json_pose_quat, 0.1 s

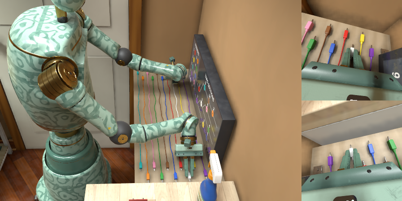R 538 -359 16, -4 -70 -71, -100 6 -1, 11. L 581 299 16, 5 71 -70, 100 -7 0, 11. Base. Camera 257 -1037 1026, 11 74 -66, 99 -12 4
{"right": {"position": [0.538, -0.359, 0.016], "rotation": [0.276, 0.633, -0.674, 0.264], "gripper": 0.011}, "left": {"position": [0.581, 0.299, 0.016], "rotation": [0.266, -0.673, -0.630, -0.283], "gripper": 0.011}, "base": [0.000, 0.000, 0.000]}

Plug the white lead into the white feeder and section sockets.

{"right": {"position": [0.538, -0.357, 0.024], "rotation": [0.272, 0.633, -0.675, 0.264], "gripper": 0.000}, "left": {"position": [0.581, 0.299, 0.019], "rotation": [0.267, -0.673, -0.630, -0.281], "gripper": 0.000}}
